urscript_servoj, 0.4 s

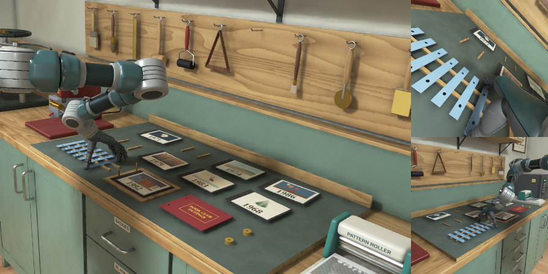R joints 80 67 -116 121 28 -78 118, 447 -307 30, 1 -2 -100, 71 -70 2, 96, tips 14 -18 121, 23 121 117, 3 111 125, -15 127 113, -28 76 109. Torso joints 712. Base. Camera -1007 -529 612, 95 -9 -31, -7 -100 6
servoj([1.3992, 1.1759, -2.0291, 2.1143, 0.4973, -1.3580, 2.0673])
rq_move(0)
set_thumb([0.014, -0.018, 0.121])
set_index([0.023, 0.121, 0.117])
set_middle([0.003, 0.111, 0.125])
set_ring([-0.015, 0.127, 0.113])
set_little([-0.028, 0.076, 0.109])
set_torso([0.712])
set_base([0.000, 0.000, 0.0000])

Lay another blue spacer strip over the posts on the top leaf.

servoj([1.5089, 1.2467, -2.0229, 2.1956, 0.5794, -1.4013, 1.9894])
set_index([0.023, 0.123, 0.116])
set_middle([0.003, 0.107, 0.126])
set_ring([-0.015, 0.127, 0.112])
set_base([0.000, 0.000, -0.0001])
